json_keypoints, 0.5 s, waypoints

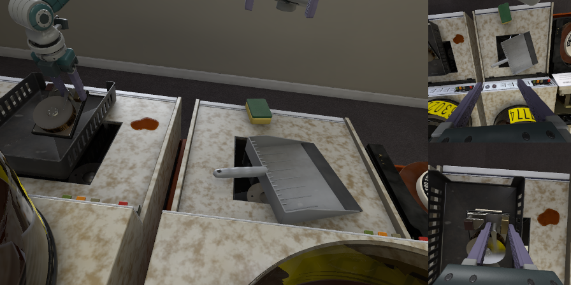R 188 -506 95, -27 1 -96, 4 100 0, 37. L 344 -56 410, 0 0 -100, 0 100 0, 80. Camera 797 -133 521, -75 1 -66, -7 99 10
{"right": {"points": [220.0, -507.2, 210.7, 187.1, -534.3, 95.1, 189.2, -477.8, 95.0]}, "left": {"points": [344.2, -55.8, 529.9, 344.2, -5.7, 410.0, 344.2, -105.7, 409.9]}}

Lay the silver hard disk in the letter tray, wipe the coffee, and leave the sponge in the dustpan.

{"right": {"points": [186.4, -506.6, 178.2, 178.2, -517.3, 58.5, 178.8, -497.2, 58.3]}, "left": {"points": [344.4, -56.1, 530.0, 344.4, -6.1, 410.0, 344.4, -106.1, 410.0]}}
